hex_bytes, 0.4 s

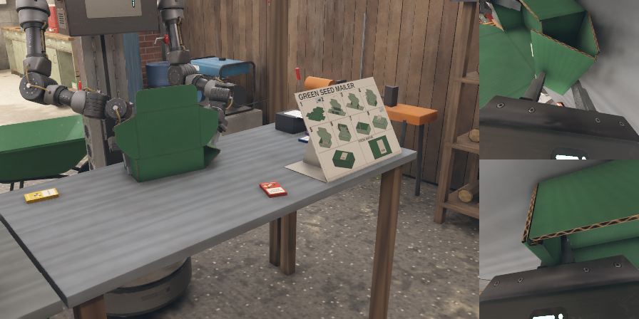R -368 552 1430, 20 91 -36, 87 0 48, 9. L -128 501 1577, -22 59 -78, 62 70 35, 52. Base. Camera 574, -1 34 94, 100 2 0

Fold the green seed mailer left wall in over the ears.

800800800800800800F0183865E88A51CA0A9A387E800800800
